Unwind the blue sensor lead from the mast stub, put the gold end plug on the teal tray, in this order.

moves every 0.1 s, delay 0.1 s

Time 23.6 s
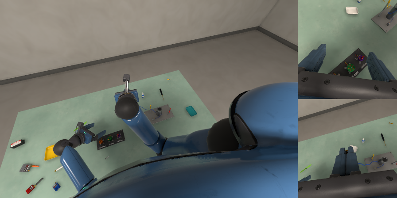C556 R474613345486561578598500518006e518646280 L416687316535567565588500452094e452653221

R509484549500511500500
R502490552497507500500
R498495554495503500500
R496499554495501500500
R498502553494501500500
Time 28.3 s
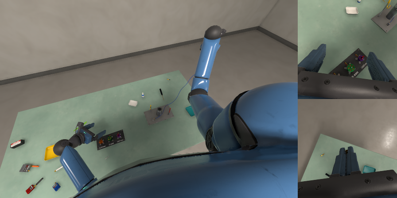C556 R606618417539582542573500432006e568619331 L416687316535567565588500452094e452653221

R541509467500511500500
R536513462499512500500
R531517460499511500500
R527521461500511500500
R515531468500510500500
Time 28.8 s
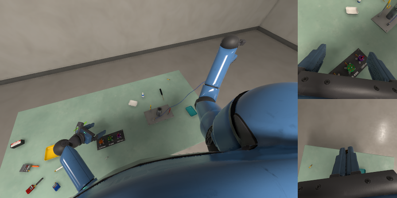C556 R628626396547582532556501417006e574628321 L416687316535567565588500452094e452653221

R503542474499509500500
R495547479499508500500
R491548482500506500500
R489548483500506500500
R489548483500506500500
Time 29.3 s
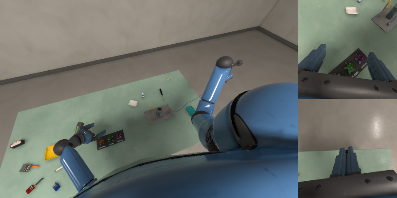C556 R627649384550583525545500410006e567641305 L416687316535567565588500452094e452653221

R487548485500505500500
R484548487500504500500
R480547490500503500500
R477546493500502500500
R476545494500502500500
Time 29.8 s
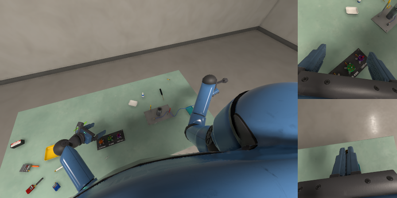C556 R618676378552583521537500407006e558648292 L416687316535567565588500452094e452653221

R475546494
R476545495500501500500
R479543495
R482540496
R485536497
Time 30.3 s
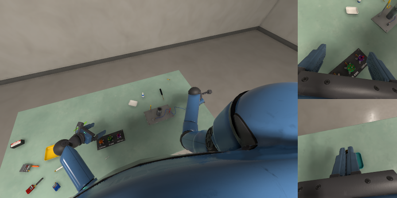C556 R605701375553583519535500406006e553650286 L416687316535567565588500452094e452653221

R489531498
R492527499
R495521500
R496515500
R498508500
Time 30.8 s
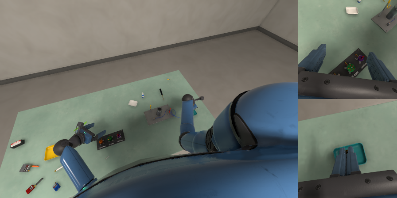C556 R600717374553583519535500406006e553650287 L416687316535567565588500452094e452653221

hold
R500500499500501500500
hold
hold
R502506501
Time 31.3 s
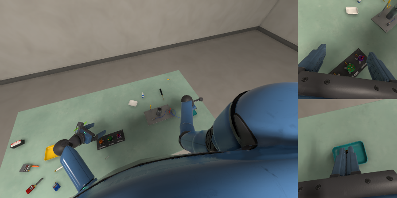C556 R600718374553583519534500406006e553650287 L416687316535567565588500452094e452653221

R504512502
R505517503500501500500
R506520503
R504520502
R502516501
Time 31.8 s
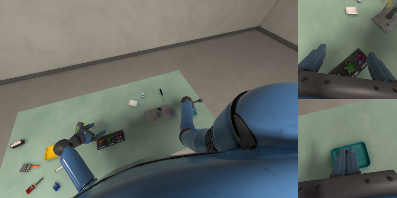C556 R603727375553583518533500406006e554648293 L416687316535567565588500452094e452653221

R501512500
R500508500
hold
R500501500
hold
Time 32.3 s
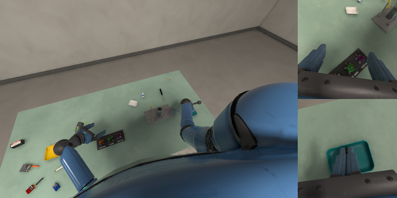C556 R603731375553583519533500406006e555647295 L416687316535567565588500452094e452653221

hold
hold
R500500499500500499514
hold
R499500500
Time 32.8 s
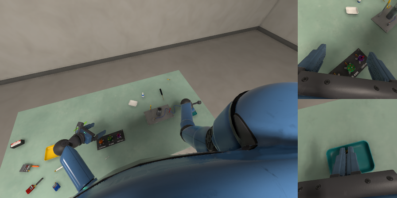C556 R603731375554582519533500406006e555647295 L416687316535567565588500452094e452653221

hold
hold
hold
hold
R500495499
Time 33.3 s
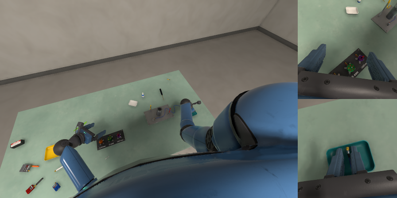C556 R603731375554582519533500406020e555647295 L416687316535567565588500452094e452653221

R500488499500500500503
R499481498
R499475497500500500521
R497470493
R495465489500500500530
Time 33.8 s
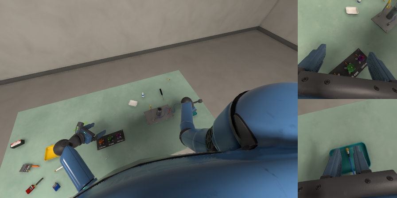C556 R602722374554582519533500406043e553650288 L416687316535567565588500452094e452653221

R494464487
R495465487500501500525
R495469488
R495473490500500500514
R496477492
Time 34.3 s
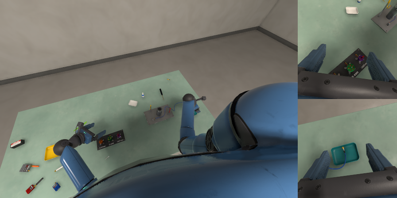C556 R599703367554582519533500406089e551652278 L416687316535567565588500452094e452653221

R497482493
R498489496
hold
hold
hold
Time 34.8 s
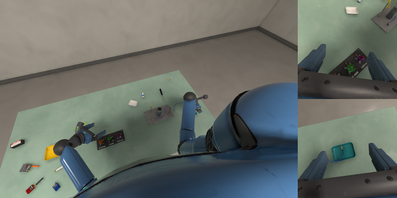C556 R598696365554582519533500406094e550652276 L416687316535567565588500452094e452653221

hold
R500499500
hold
hold
hold
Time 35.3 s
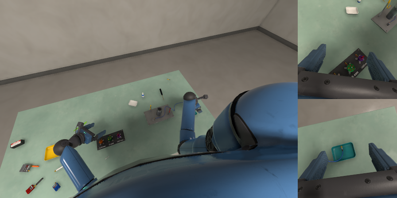C556 R598696365554582519533500406094e550652276 L416687316535567565588500452094e452653221

hold
hold
hold
hold
hold
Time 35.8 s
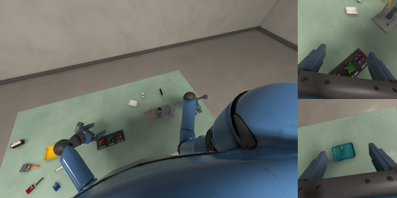C556 R598696365554582519533500406094e550652276 L416687316535567565588500452094e452653221

hold
hold
hold
hold
hold
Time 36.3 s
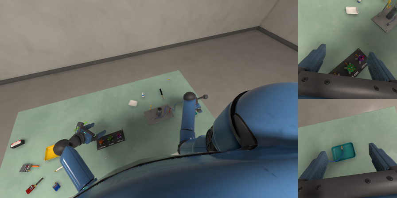C556 R598696365554582519533500406094e550652276 L416687316535567565588500452094e452653221

hold
hold
hold
hold
hold
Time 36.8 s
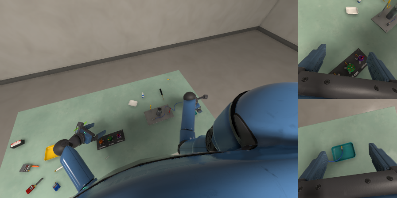C556 R598696365554582519533500406094e550652276 L416687316535567565588500452094e452653221

hold
hold
hold
hold
hold
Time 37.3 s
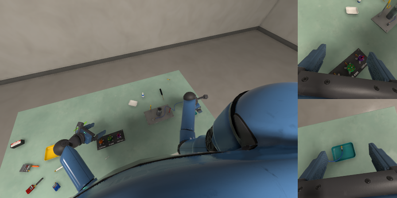C556 R598696365554582519533500406094e550652276 L416687316535567565588500452094e452653221

hold
hold
hold
hold
hold
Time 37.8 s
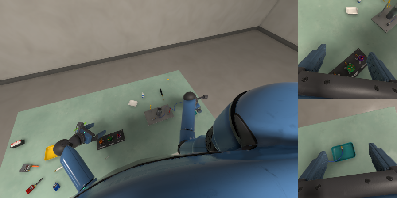C556 R598696365554582519533500406094e550652276 L416687316535567565588500452094e452653221

done
